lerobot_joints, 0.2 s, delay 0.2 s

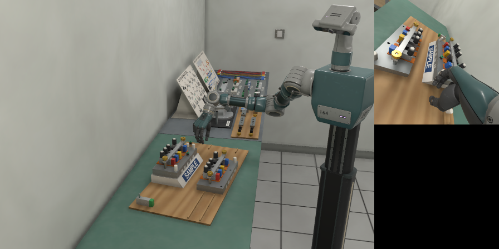R joints -43 33 72 83 84 -79 -65, 126 -630 103, 0 2 -100, 100 6 0, 27, tips 15 26 124, 23 68 125, 6 68 125, -10 40 66, -22 40 59. Torso joints 842. Base. Camera 1581 572 959, -69 -62 -38, -67 74 -1
{"j1.pos": -42.8, "j2.pos": 32.6, "j3.pos": 71.8, "j4.pos": 82.7, "j5.pos": 83.9, "j6.pos": -78.7, "j7.pos": -64.8, "grip.pos": 28, "thumb_x.pos": 15.1, "thumb_y.pos": 25.6, "thumb_z.pos": 124.4, "index_x.pos": 23.4, "index_y.pos": 67.8, "index_z.pos": 125.1, "middle_x.pos": 6.4, "middle_y.pos": 67.9, "middle_z.pos": 125.3, "ring_x.pos": -10.1, "ring_y.pos": 40.2, "ring_z.pos": 66.0, "little_x.pos": -21.7, "little_y.pos": 39.6, "little_z.pos": 59.1, "t1.pos": 842.5, "forward.pos": 0.0, "left.pos": 0.0, "turn_left.pos": 0.0}

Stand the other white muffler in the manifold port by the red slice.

{"j1.pos": -38.4, "j2.pos": 37.8, "j3.pos": 71.7, "j4.pos": 70.6, "j5.pos": 77.6, "j6.pos": -70.2, "j7.pos": -56.5, "grip.pos": 28, "thumb_x.pos": 15.0, "thumb_y.pos": 25.7, "thumb_z.pos": 124.4, "index_x.pos": 23.4, "index_y.pos": 67.9, "index_z.pos": 125.1, "middle_x.pos": 5.9, "middle_y.pos": 68.2, "middle_z.pos": 125.5, "ring_x.pos": -10.1, "ring_y.pos": 40.2, "ring_z.pos": 65.6, "little_x.pos": -21.1, "little_y.pos": 39.6, "little_z.pos": 58.5, "t1.pos": 842.5, "forward.pos": 0.0, "left.pos": 0.0, "turn_left.pos": 0.0}
